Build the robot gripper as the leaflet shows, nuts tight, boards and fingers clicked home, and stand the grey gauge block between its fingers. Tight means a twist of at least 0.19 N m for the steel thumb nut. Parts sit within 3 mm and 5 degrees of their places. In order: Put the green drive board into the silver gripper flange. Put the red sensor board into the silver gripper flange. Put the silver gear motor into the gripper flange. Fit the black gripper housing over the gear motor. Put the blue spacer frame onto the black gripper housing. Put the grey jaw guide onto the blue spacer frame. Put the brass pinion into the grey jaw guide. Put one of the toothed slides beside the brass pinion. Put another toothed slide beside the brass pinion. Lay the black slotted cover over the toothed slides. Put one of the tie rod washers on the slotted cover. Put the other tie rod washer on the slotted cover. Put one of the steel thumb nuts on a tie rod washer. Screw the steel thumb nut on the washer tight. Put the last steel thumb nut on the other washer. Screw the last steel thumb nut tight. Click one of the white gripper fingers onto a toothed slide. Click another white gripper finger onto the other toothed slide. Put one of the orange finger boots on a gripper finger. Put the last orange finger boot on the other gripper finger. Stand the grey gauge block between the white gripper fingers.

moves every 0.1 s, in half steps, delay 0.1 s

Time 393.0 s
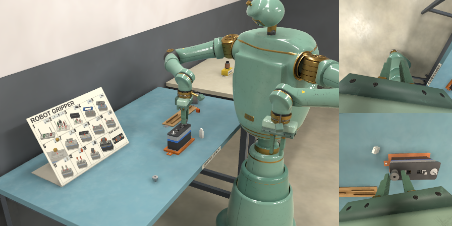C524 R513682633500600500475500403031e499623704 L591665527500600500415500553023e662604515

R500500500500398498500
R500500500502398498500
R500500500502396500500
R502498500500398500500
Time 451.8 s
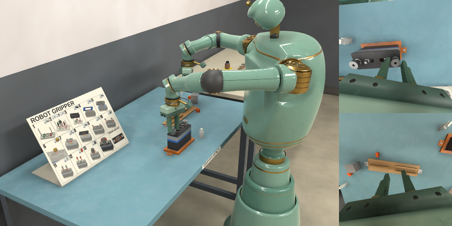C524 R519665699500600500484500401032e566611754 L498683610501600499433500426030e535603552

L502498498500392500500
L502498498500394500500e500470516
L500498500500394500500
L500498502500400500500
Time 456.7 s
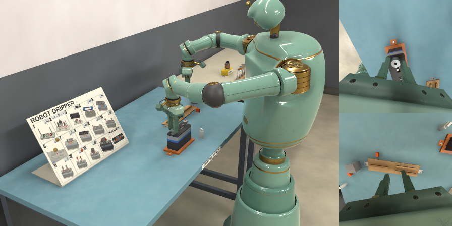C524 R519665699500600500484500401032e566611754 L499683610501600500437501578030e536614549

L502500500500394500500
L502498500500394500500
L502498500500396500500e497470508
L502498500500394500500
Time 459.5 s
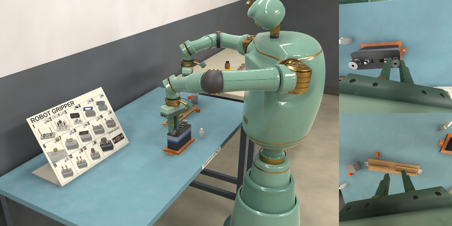C524 R519665699500600500484500401032e566611754 L499683610501600499420500440022e535604552

L500500500502606500500
L500500500502606498500
L500500500500608498500e502520496
L500500500500606500500
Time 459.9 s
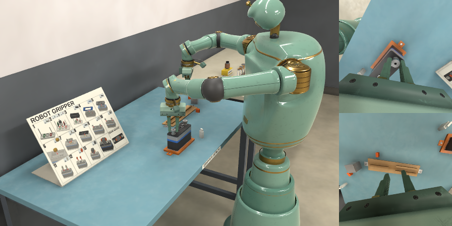C524 R519665699500600500484500401032e566611754 L499683610501600499401501516022e536611550

L502500500500608500500
L502500500500608498500
L502500500500606498500
L502500498500608498500
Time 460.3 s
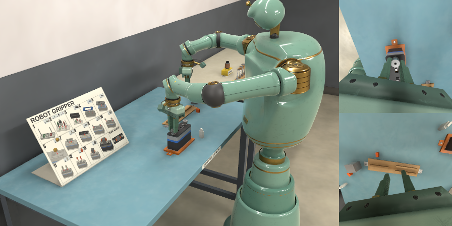C524 R519665699500600500484500401032e566611754 L499683610501600499443501582022e536615549

L500500498500606500500
L500500498500608500500
L500500498500606500500e502514500
L500500498500606500500
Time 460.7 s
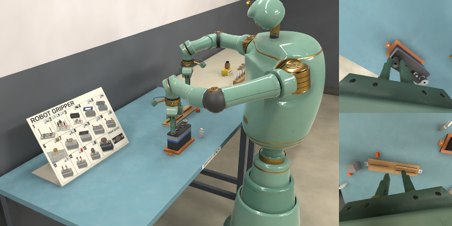C524 R519665699500600500484500401032e566611754 L499683610501600499522500598022e537621549

L500500498500608500500
L500500498500606500500
L501500496500598500510
L501500496500558500508
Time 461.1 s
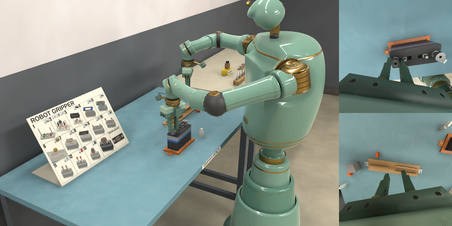C524 R519665699500600500484500401032e566611754 L499683610501600499586500551022e538624549

L501500496500508500500
L501500496500452500500
L501500496500410500500
L500498500500396500500
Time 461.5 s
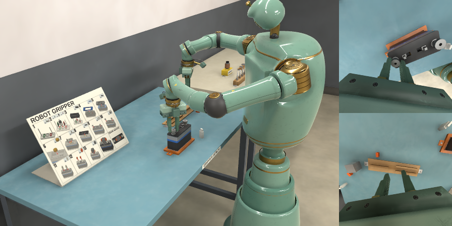C524 R519665699500600500484500401032e566611754 L499683610500600499591500542030e538625549

L500498502500392500500
L502498500500392500500
L502498500500394500500
L502500500500394500500e496474501
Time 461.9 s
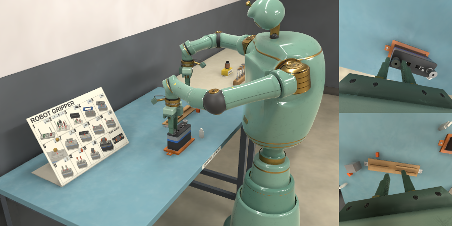C524 R519665699500600500484500401032e566611754 L498683610501600499532500595030e537621549

L500500500500392500500
L502498500500392500500
L502498500500394500500
L500498500498394500500
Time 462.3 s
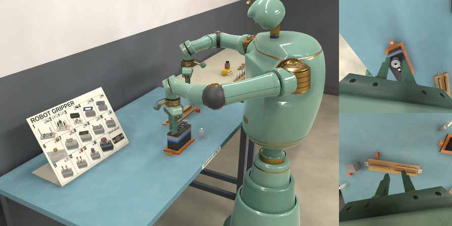C524 R519665699500600500484500401032e566611754 L499683610501600500453501588030e536616549

L502498500500394500500
L502498500500392500500
L502500500500392500500e497472506
L500500500500394500500
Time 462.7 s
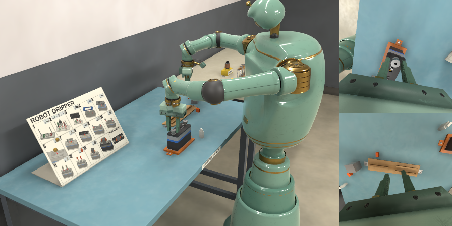C524 R519665699500600500484500401032e566611754 L499683610501600500404501528030e536611550

L502498500498394500500
L502498500498392500500
L500498500500392500500
L500500500500394500500
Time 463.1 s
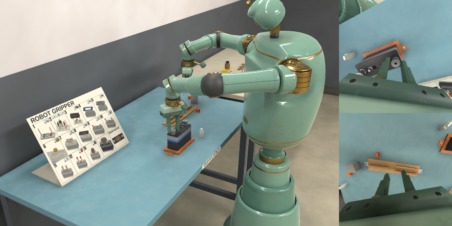C524 R519665699500600500484500401032e566611754 L499683610501600499414500449030e535605552

L502500500500394500500e501468510
L502498500500394500500
L502498500500394500500
L502498500500394500500
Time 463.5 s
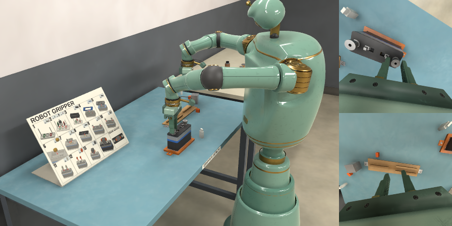C524 R519665699500600500484500401032e566611754 L499683610501600499478500403030e535599554

L502498500500400500500
L500500498500438500500
L500500500500478500500
hold
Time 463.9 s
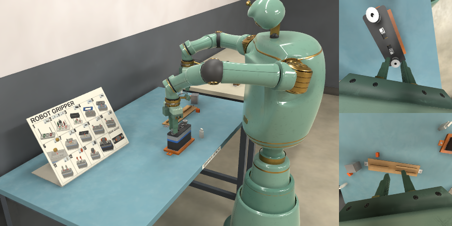C524 R519665699500600500484500401032e566611754 L499683610501600500543499410030e535595556

L502498500
L502498500500502500483
L502498500500504500500
L500500498500514500500
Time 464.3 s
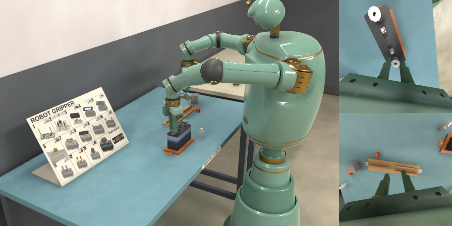C524 R519665699500600500484500401032e566611754 L499683610501600500544499410023e535595557

L500500500500550500500e498510498
L500500498500588500500
L500500500500606500500
L500500500500608500500
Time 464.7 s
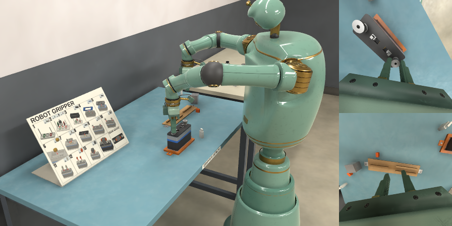C524 R519665699500600500484500401032e566611754 L499683610501600499499499400023e535597555

L500500500502606500500
L500500500502608500500e499524490
L500500500502608498500
L500500500500606498500
